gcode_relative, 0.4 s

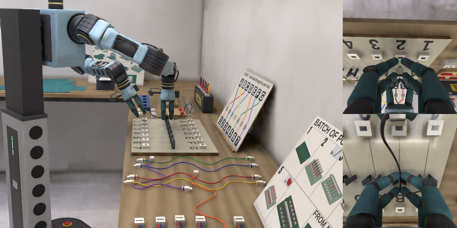R 449 -275 56, 0 0 -100, 62 78 0, 0, tips 18 -7 130, 19 9 130, -19 9 130, -19 -8 130. L 351 -199 78, 40 -32 -86, 61 79 0, 3, tips 19 9 131, 19 -10 131, -19 -13 132, -19 13 132. Base. Camera -784 -1591 509, 67 70 -24, 73 -69 3

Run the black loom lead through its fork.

T1 G91 G1 X-2.0 Y-2.3 Z-18.1 A0.1 B0.3 C0.0 S0.0
T2 G91 G1 X0.4 Y-0.6 Z-12.6 A0.0 B0.0 C0.0 S3.4
